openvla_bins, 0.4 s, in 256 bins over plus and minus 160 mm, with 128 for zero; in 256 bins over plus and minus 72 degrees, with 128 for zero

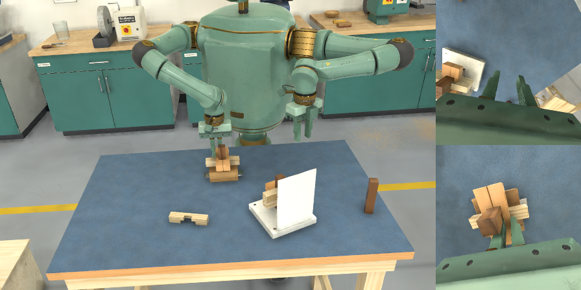R -3 30 1323, 7 89 45, -100 7 1, 11. L 274 -30 1202, 7 86 50, 85 -31 42, 34. Base. Camera 785, -6 -86 -51

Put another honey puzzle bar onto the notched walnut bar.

128 128 128 128 128 128 60 128 128 128 128 128 128 79 128 128 128
